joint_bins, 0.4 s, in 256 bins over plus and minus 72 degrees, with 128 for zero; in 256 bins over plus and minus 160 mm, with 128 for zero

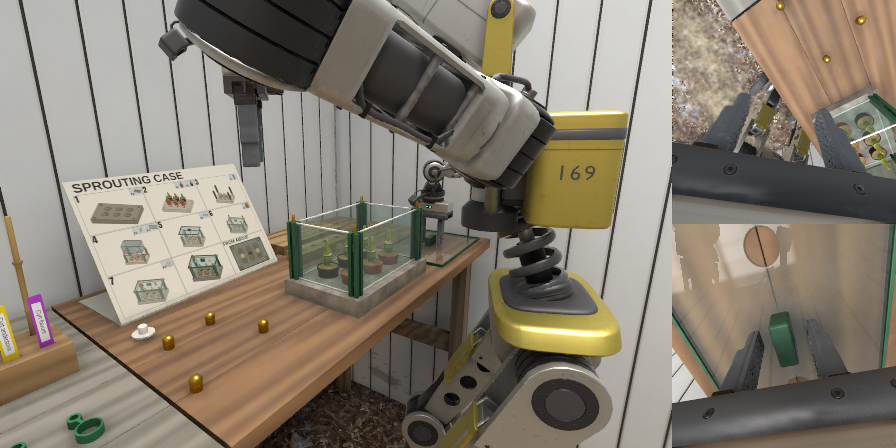R joints 105 131 -124 134 -113 81 -62, 160 -438 822, 0 0 -100, 94 -34 0, 43. L joints 121 58 -88 113 -63 109 -94, 349 239 1123, 0 0 -100, 44 -90 -1, 64. Torso joints 387. Base. Camera 86 687 1156, 31 -92 -25, -95 -31 -2

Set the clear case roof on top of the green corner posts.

128 127 128 127 128 129 129 21 128 128 128 128 128 128 128 149 128 128 128 128
